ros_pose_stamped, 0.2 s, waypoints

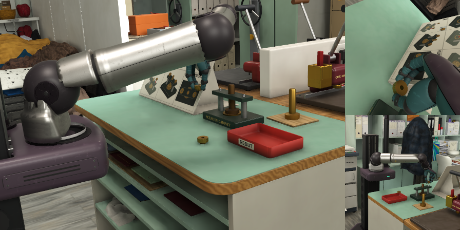R 545 271 108, 1 -2 -100, -20 98 -3, 22, tips 15 28 124, 24 65 125, 6 65 125, -10 43 56, -22 41 51. Camera -53 -908 382, 38 89 -27, 91 -41 -7
pose: {position: {x: 0.5452, y: 0.2705, z: 0.1078}, orientation: {x: -0.101, y: 0.995, z: -0.013, w: 0.003}}
gripper: {position: 0.0216}
thumb: {thumb_x: 0.0150, thumb_y: 0.0283, thumb_z: 0.1241}
index: {index_x: 0.0240, index_y: 0.0648, index_z: 0.1252}
middle: {middle_x: 0.0056, middle_y: 0.0652, middle_z: 0.1254}
ring: {ring_x: -0.0101, ring_y: 0.0431, ring_z: 0.0555}
little: {little_x: -0.0218, little_y: 0.0413, little_z: 0.0508}

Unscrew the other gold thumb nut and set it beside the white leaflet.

pose: {position: {x: 0.4950, y: 0.3004, z: 0.0592}, orientation: {x: 0.106, y: 0.994, z: -0.003, w: 0.005}}
gripper: {position: 0.0066}
thumb: {thumb_x: 0.0158, thumb_y: 0.0480, thumb_z: 0.1181}
index: {index_x: 0.0220, index_y: 0.0553, index_z: 0.1222}
middle: {middle_x: 0.0056, middle_y: 0.0550, middle_z: 0.1213}
ring: {ring_x: -0.0102, ring_y: 0.0434, ring_z: 0.0553}
little: {little_x: -0.0213, little_y: 0.0413, little_z: 0.0508}
